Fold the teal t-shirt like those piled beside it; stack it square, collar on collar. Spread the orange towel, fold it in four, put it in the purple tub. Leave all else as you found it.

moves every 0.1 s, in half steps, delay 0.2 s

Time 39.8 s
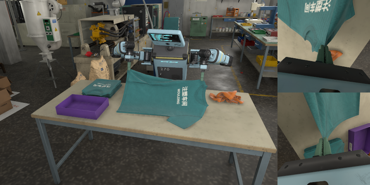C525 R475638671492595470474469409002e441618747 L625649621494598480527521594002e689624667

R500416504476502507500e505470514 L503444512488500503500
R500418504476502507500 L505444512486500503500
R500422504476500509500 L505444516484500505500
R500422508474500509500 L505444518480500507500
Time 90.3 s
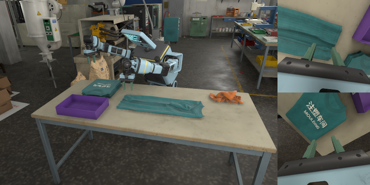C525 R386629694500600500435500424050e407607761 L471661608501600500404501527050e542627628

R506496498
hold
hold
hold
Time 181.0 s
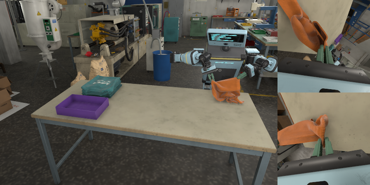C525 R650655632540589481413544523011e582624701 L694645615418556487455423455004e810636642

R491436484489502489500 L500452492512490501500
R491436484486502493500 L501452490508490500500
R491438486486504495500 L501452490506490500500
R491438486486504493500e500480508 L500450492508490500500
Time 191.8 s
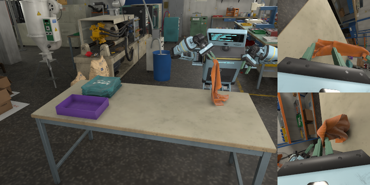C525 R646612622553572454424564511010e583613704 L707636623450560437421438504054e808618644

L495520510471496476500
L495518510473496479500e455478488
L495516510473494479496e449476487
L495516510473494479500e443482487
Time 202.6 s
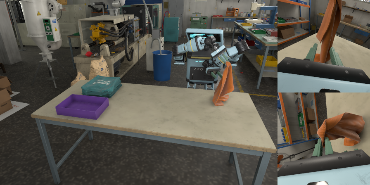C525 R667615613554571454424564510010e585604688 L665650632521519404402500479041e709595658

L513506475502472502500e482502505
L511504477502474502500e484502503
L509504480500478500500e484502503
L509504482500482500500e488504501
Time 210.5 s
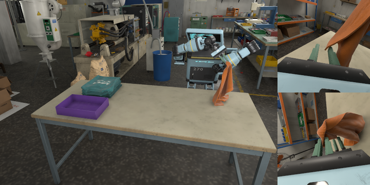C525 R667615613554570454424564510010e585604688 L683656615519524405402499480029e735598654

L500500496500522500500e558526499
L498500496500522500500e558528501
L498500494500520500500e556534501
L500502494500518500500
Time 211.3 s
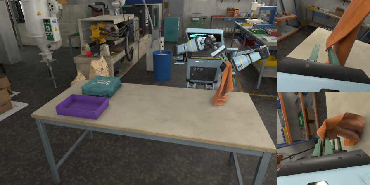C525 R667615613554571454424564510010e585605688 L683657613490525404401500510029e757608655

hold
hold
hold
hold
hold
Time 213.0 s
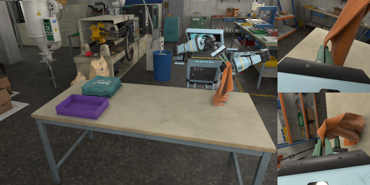C525 R667615613554571454424564510010e585604688 L680657610490525404401500510003e756613653

hold
hold
hold
hold
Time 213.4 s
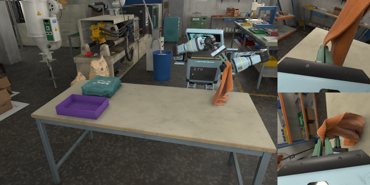C525 R667615613554570454424564510010e585604688 L680656610490525404401500510003e756613653

hold
R492496502498500502500 L500492498498504494500
R482494503494502506500 L500482498497508488500e516498507
R476492505494502506500 L502476496497510484500e524502509
R474492505494500506500 L500476496497510482500e520498509
R472490503494500506500 L500474494497510480500e522500509
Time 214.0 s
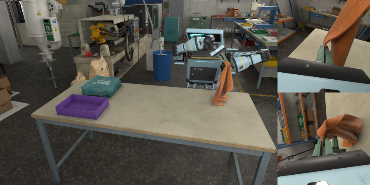C525 R664614613551571451422562509010e583603689 L680653609487524404401507515003e758613654

R470490502492502508500 L498472494497512480500e524506509
R470490504492502508500 L498470492497512480500e519498511
R470490504492500508500 L496468492495512480500e517494511
R466490502492500508500 L496468494495514478500e517500511
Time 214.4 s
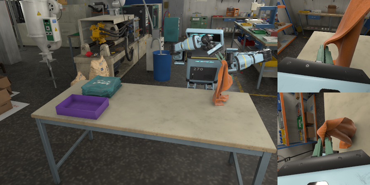C525 R657612614547570447419559506010e578602692 L680647608483524404405522522003e763613656

R466488502492502508500 L496466492497514478500e517494513
R466486500491502510500 L496464492497514476500e515490513
R466486500491502510500 L494462492495514476500e512498509
R462486500491502510500 L493462490495514476500e510500507
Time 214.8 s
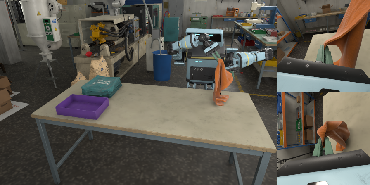C525 R650609614543570442416554503010e573600694 L679640606478525406413539531003e767611659

R460486500491502510500 L489462489495514476500e504504502
R460484498491502510500 L487460489495514474500e500502500
R460484496489502509500 L485460489497514474500e496496500
R458484494489502509500 L481458489495514474500e492494498
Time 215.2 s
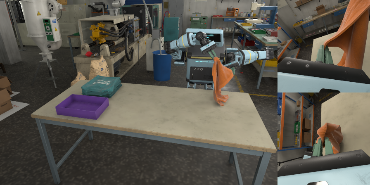C525 R640606614536568436412548501010e569598698 L677630603473528408427557539003e768612660

R458482492489502509500 L477456489495516474500e488494495
R458480492491502510500 L477458487495516474500e484486497
R458482492491502510500 L477456485495514476500e482482497
R456482490491502510500 L475456487495514476500e478488493
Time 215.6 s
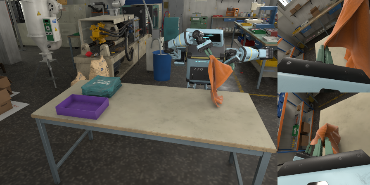C525 R632602612532566432410543499010e565597700 L672622601469531410442569544003e766610659

R457480488489502509500 L473454487495514474500e475494489
R459480488490502507500 L475456485495514474500e471494488
R461480488492502508500 L475458483497514476500
R461478486492502508500 L473456483497514478500
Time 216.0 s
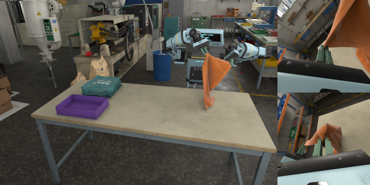C525 R623598610527563427407537498010e562597703 L667612598466535413461579547003e760608657

R463480486492502508500 L473456483495512480500e464482494
R461480484492502508500 L471456482495512480500e460490490
R461480482494502508500 L469458480497510480500e456486492
R463478480494502508500 L469458480497510482500
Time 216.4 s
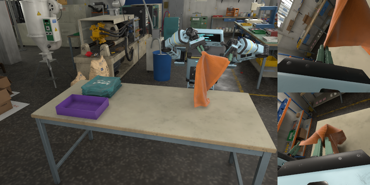C525 R614594607522560423405532497010e561597704 L661603594463539415479585548003e752604656

R465478482492502508500 L469458480495510482500
R467480482492502508500 L469460480495510482500e452484496
R467480480494502506500 L467462482497510482500e448492493
R467482478494502506500 L469464480497510484500
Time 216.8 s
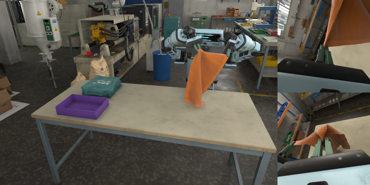C525 R607589603518556420404526496010e561596704 L654594589463542417495588547003e742599655

R469482480494500506500 L471466480497508486500
R473482483494500506500 L473464483497508486500
R477484485496502506500 L475470487499508486500
R485490489 L484482491
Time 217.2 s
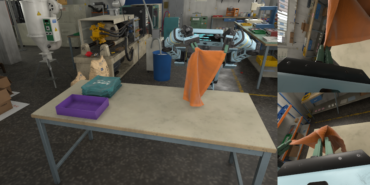C525 R600585598516554417403523496010e563596703 L647586585462546419509588546003e731596655

hold
L502500498498500500500
hold
L500500500
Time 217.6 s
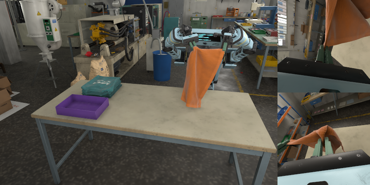C525 R598584597515553417402521496010e564596703 L645584584462546420513588545003e727595656

hold
hold
hold
hold
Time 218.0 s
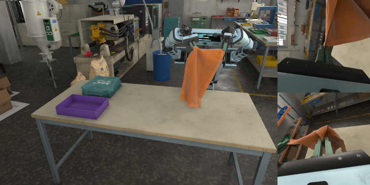C525 R598584597515553417402521496010e564596703 L645584584462546420513588545003e727595656

hold
hold
hold
hold
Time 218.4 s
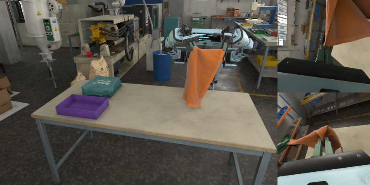C525 R598584597515553417402521496010e564596703 L645584584462546420513588545003e727595656

hold
hold
hold
hold
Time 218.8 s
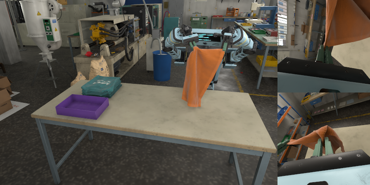C525 R598584597515553417402521496010e564596703 L645584584462546420513588545003e727595656

hold
hold
hold
hold
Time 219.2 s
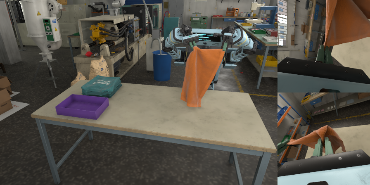C525 R598584597515553417402521496010e564596703 L645584584462546420513588545003e727595656

hold
hold
hold
hold
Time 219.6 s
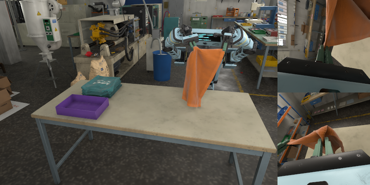C525 R598584597515553417402521496010e564596703 L645584584462546420513588545003e727595656

hold
hold
hold
hold
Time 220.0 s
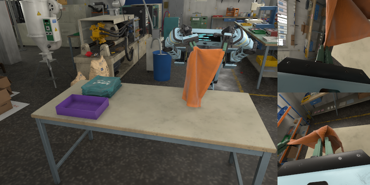C525 R598584597515553417402521496010e564596703 L645584584462546420513588545003e727595656

hold
hold
hold
hold
hold
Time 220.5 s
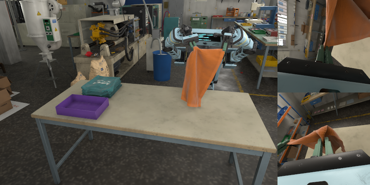C525 R598584597515553417402521496010e564596703 L645584584462546420513588545003e727595656

hold
hold
hold
hold
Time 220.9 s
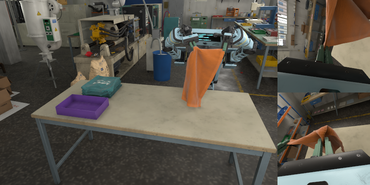C525 R598584597515553417402521496010e564596703 L645584584462546420513588545003e727595656

hold
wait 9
R490500465496500502500 L490498465498500500500
R481498433494500504500 L480498431496500500500
R478502419492502504500 L474502417494500502500
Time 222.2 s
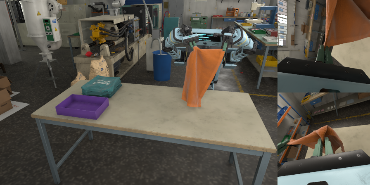C525 R598583596515553416402521496010e565596701 L645584583462546420513589545003e725595655

R478500425490502503500 L478500425492500502500
R483498443490502503500 L485498445492500502500
R488496461492502504500 L488498463494500502500
R492498470494502504500 L490498467494500502500
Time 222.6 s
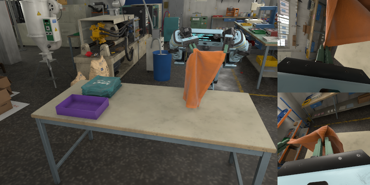C525 R593584579513548413402519495010e581598693 L640584565462542418512590541003e711598655

R495502478496502502500e583492486 L492498470
R497502490e556496495 L495500482496500500500
R498498498498502502500
L500498500
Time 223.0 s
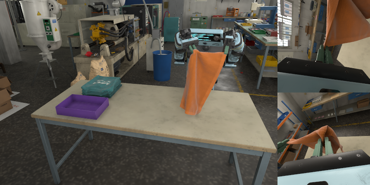C525 R592584574512545412402518495010e596596690 L639584560461540417511591539003e703599657

hold
hold
hold
hold
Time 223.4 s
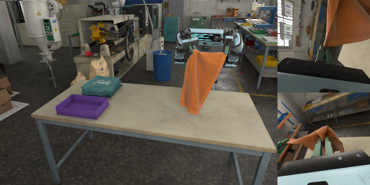C525 R592584574511545411402517496010e597596689 L638584560462539416511592538003e703599657

hold
hold
hold
hold
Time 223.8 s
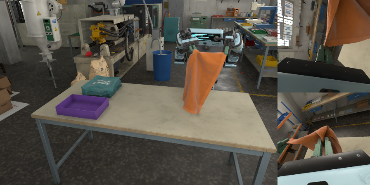C525 R592584574512545411402517496010e597596689 L638584560462539416511592538003e703599657

hold
hold
hold
hold
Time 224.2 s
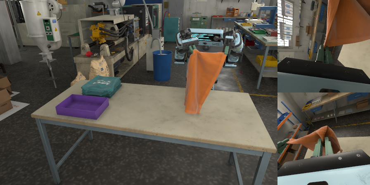C525 R592584574512545411402517496010e597596689 L638584560462539416511592538003e703599657

hold
hold
hold
hold
